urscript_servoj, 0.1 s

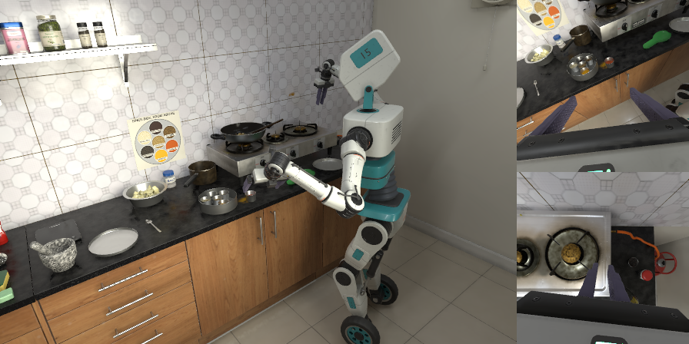R joints 115 57 -85 58 -100 103 28, 552 -537 347, 27 -13 -95, -49 -87 -2, 23. L joints -35 56 75 101 105 -97 129, 333 528 232, 60 -42 -68, -63 -78 -8, 128. Torso joints 371. Base. Camera -393 1574 849, 53 -75 -40, -83 -55 -6
servoj([2.0111, 0.9874, -1.4869, 1.0042, -1.7428, 1.8028, 0.4803]) # right
rq_move(209) # right
servoj([-0.6073, 0.9838, 1.3138, 1.7711, 1.8369, -1.6918, 2.2453]) # left
rq_move(0) # left
set_torso([0.371])
set_base([0.000, 0.000, 0.0000])

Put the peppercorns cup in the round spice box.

servoj([1.9436, 1.0808, -1.4874, 1.0627, -1.7305, 1.7374, 0.4068]) # right
set_base([0.000, 0.000, 0.0003])
